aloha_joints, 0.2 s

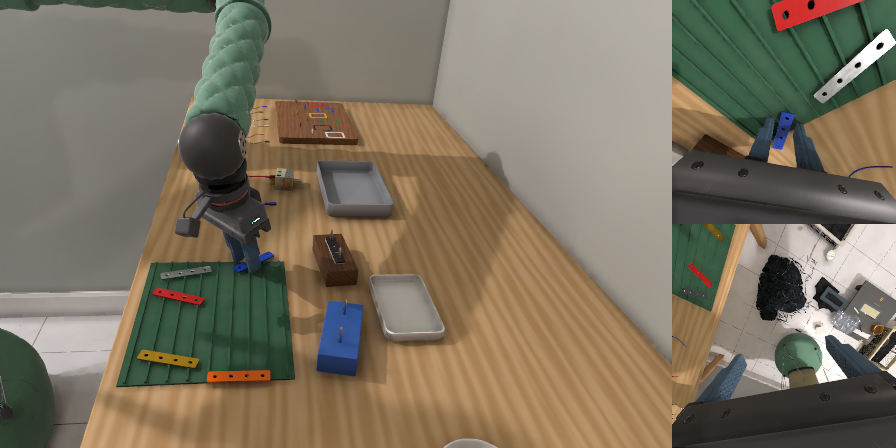R joints 96 29 -82 114 -81 98 -94, 641 18 269, 0 0 -100, 0 -100 0, 110. L joints 94 49 -110 97 80 -84 -42, 818 359 20, 1 26 -97, -100 2 -1, 28. Torso joints 626. Camera 1376 -110 498, -55 68 -49, 74 66 8
[1.649, 0.854, -1.917, 1.686, 1.395, -1.463, -0.729, 0.25, 1.668, 0.509, -1.426, 1.993, -1.421, 1.710, -1.642, 1.00, 0.626]

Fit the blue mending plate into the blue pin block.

[1.648, 0.853, -1.917, 1.683, 1.396, -1.462, -0.731, 0.00, 1.668, 0.509, -1.427, 1.992, -1.422, 1.710, -1.643, 1.00, 0.626]
